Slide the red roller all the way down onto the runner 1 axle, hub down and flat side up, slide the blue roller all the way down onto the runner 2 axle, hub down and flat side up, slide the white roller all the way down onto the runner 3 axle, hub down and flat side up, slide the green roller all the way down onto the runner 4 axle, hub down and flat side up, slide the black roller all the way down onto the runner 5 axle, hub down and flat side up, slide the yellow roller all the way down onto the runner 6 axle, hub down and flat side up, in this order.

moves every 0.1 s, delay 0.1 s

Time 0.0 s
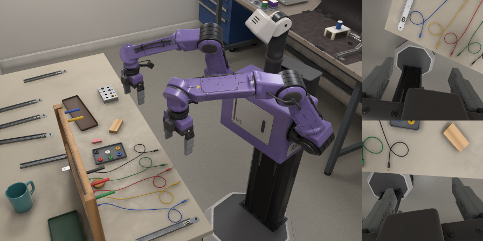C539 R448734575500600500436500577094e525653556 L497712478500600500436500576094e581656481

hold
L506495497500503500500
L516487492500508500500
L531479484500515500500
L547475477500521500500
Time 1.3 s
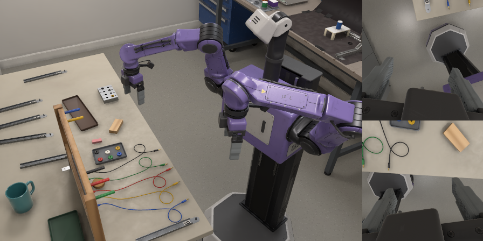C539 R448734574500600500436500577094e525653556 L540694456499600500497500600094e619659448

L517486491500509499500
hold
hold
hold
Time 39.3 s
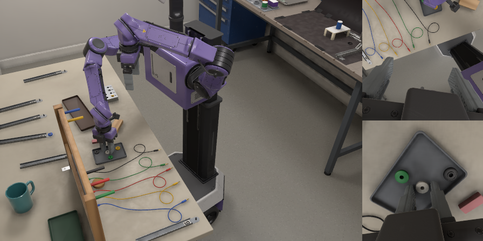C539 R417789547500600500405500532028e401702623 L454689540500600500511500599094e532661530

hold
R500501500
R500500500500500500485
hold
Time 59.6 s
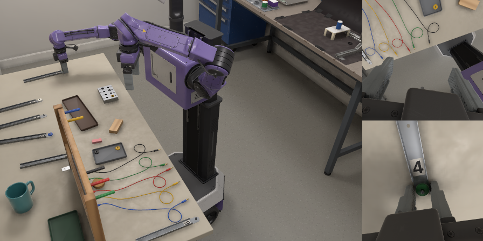C539 R325790720500600500453500588028e409730731 L453689540500600500511500599070e532661530

R502474497500501500500 L489543521493515496473
R503468492 L482554527490519495500e471506493
R507463480500502500500 L473561530489521494500e456507495
R511461466500503499500 L466562528489522493500e446508499
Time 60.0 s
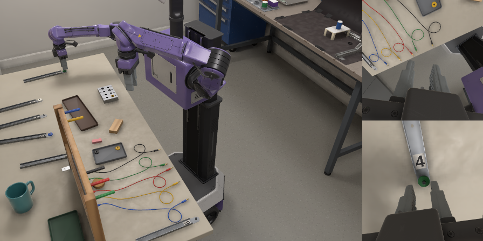C539 R326782719499600500453500589028e409729731 L450702547504600492526507596028e527663528

R515466453500504499500 L461562524490523492500e437511504
R518474444501504499500 L457561518491523491500e433516509
R520484439500503499500 L454561511491522490500e432523511
R521490436500503499500 L452561505491522490500e433530514
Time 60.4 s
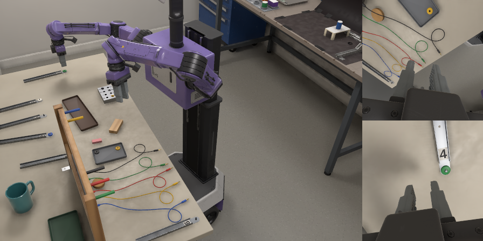C539 R332769701499600501458499591028e409727731 L435727556511596475556515582028e499668531

R521494435499503499500 L452561498491522490500e437537514
R521495436499503499500 L453561492491522489500e442544515
R521495441499503499500 L457562485492521488500e449549514
R519494447500503500500 L461563480492520487500e456552514
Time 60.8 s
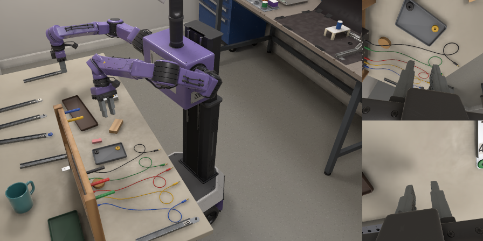C539 R338766682500600501461499592028e406723729 L420746556516591463575514565028e482678535

R515492458 L468559476492519488500e465551512
R510491470499502500500 L475554476493517489500e474547510
R506494483499501499500 L484543480494513491500e483538507
L491532484496510493500
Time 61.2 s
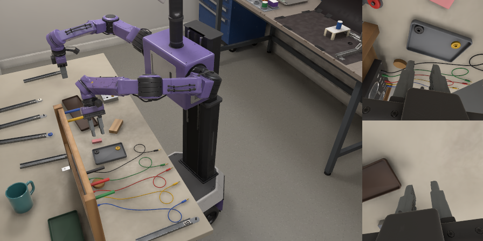C539 R343764666499600501463499593028e401717726 L408768548520585451590504544028e468696540

L495518490
L498508495
L499502498499501500500
hold
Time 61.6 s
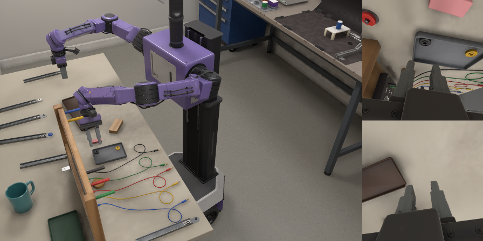C539 R344763664500600500464500593028e401716725 L405776544521582446593500536028e466704541

hold
L500506500500500500481
L500512499
L500516499500499500500
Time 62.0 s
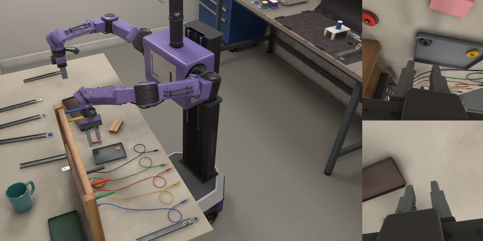C539 R344763664500600500464500593028e401716725 L405777544521581446593500536008e465705541

L500516499
L500513500
L501510500
L500506500
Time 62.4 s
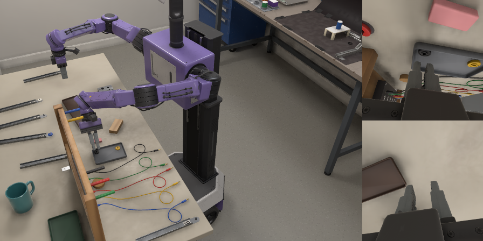C539 R344763664500600500464500593028e401716725 L405783544522581446593500537008e464708542

L500504500
hold
hold
hold
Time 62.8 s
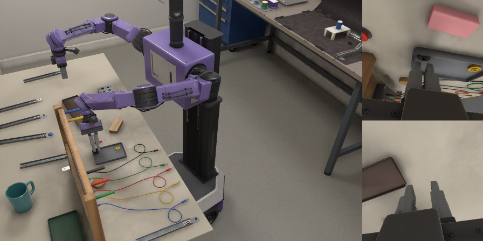C539 R344763664500600500464500593028e401716725 L405784544521581446593500537008e464708542

hold
L500501500
L500503500
L500504500
L501504500e501507497
L501504500e502505497
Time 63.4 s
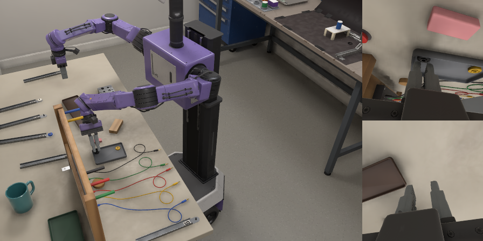C539 R344763664500600500464500593028e401716725 L405785544521581446593500537008e464709542

L501504499
L500500500
hold
hold
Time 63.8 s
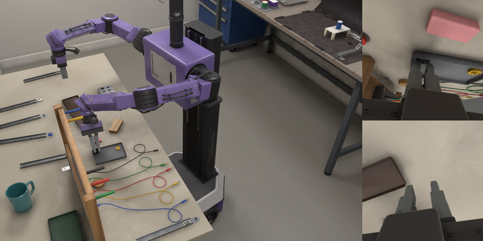C539 R344763664500600500464500593028e401716725 L405786544521581446593500537009e464710542

L500500499
hold
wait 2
L500501500
L500502500
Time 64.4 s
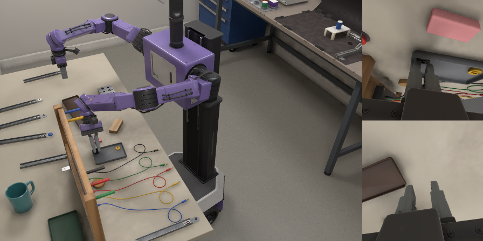C539 R344763664500600500464500593028e401716725 L405786544521581446593500537008e464710542

L502503500
L504503500
L506502500
L508502500
L508502499
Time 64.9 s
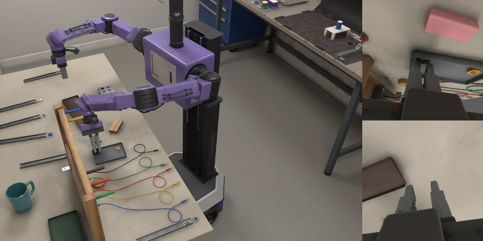C539 R344763664500600500464500593028e401716725 L406786544521581446593500537009e465709541

L507503499
hold
L502502500
L501500500
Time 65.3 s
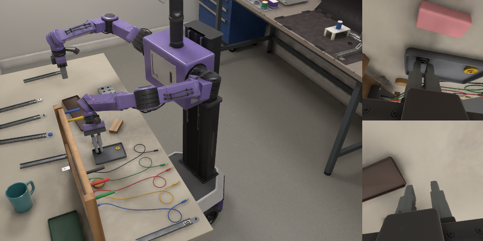C539 R344763664500600500464500593028e401716725 L408786544521581446593501537009e465708540

L501497500501500500519
L499495499
L497494499500500500500
hold
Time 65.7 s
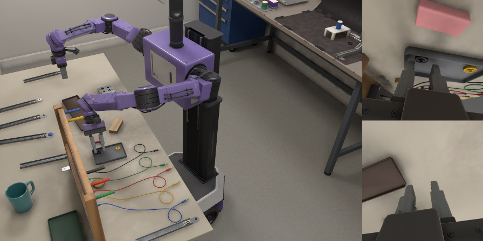C539 R344763664500600500464500593028e401716725 L408785544521582446593500537028e466707539

hold
hold
hold
L500502500
L500504500
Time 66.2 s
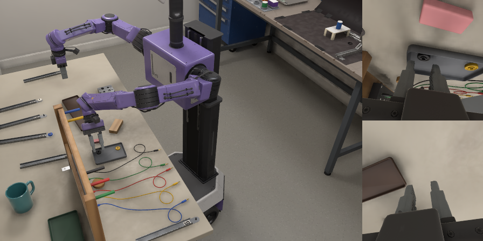C539 R344763664500600500464500593028e401716725 L407784544521581446593500537028e465707540

L500506500
L501507500
L501506500
L500505500
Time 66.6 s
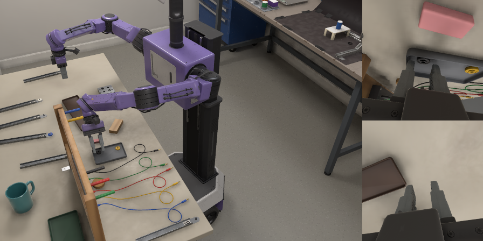C539 R344763664500600500464500593028e401716725 L407786544521581446593500537028e465708540

L500503500
hold
hold
hold
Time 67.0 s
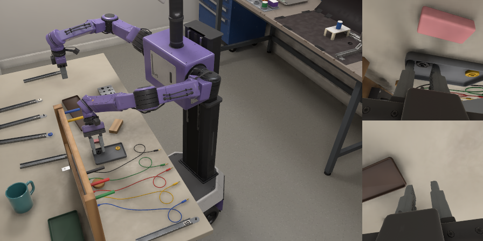C539 R344763664500600500464500593028e401716725 L407787544521581446593500537028e465709540

L500500500500500500485
hold
hold
hold
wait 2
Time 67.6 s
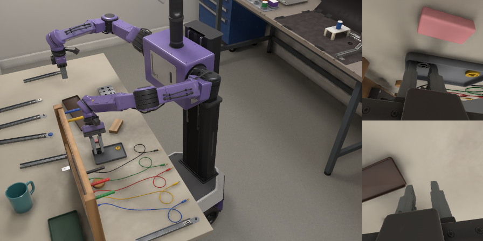C539 R344763664500600500464500593028e401716725 L407787544521581446593500537021e465709540

R506495488495499496504 L500490500e502498497
R513490475490498492500 L501481500501500501500e505490494
R522486458483497487500 L504477502505499504500e512485485
R529485446478496483500 L508478504511498508500
R533486439475496481500 L513476510518497514500
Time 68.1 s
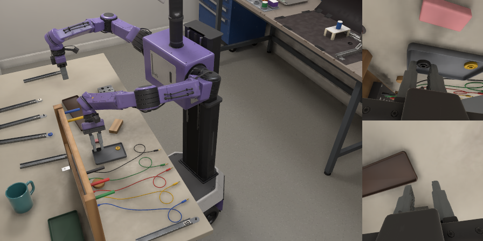C539 R348761656509599490462513592032e399714724 L408782544520583447593501537021e467706538

R534488436474496481500 L517473516523497518500
R534489435473496481500 L519473524526496519500e549491454
R534489435472496481500 L518476530528495519500e550500458
R534489435472496481500 L514480534529495518500e545509465
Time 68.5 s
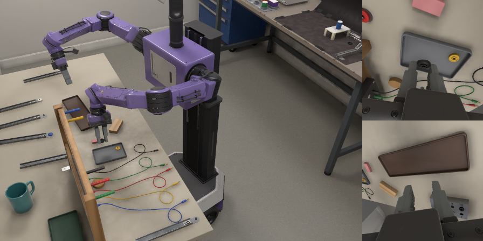C539 R360756634532587462465548580032e396709719 L413773550503595470591510541021e480700524

R533489436472497482500 L509482536530495518500e542516470
R533489436472498482500 L503484538530495517500e535523476
R533488437472498482500 L498485538531495517500
R530488441474499484500 L492486538531496516500
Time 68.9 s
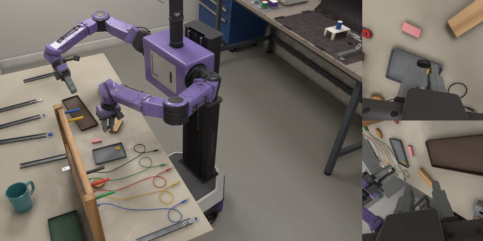C539 R373752608553556437478581554032e390707710 L416766564479597509584513552021e498707511

R526488449476499486500 L487486537532496515500
R520489461481500489500 L481485534532496514500
R515489472486500491500 L477484531532497514500e510536496
R508492484492500495500 L473482526533497514500e507542499
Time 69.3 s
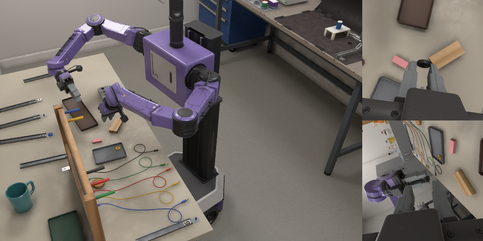C539 R382748591561529426492595530032e385709702 L412761577462582542579506560021e503717508

L471481522533498513500
L470481515531498511500
L472483510527499510500
L477486505521499508500
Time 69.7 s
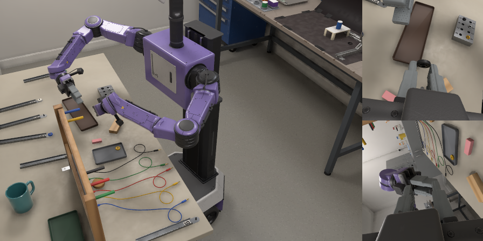C539 R384746588562523425495597526032e385709701 L402754584451554568578494562021e503731509

L484490502516499506500
R501500500 L491494501
hold
hold
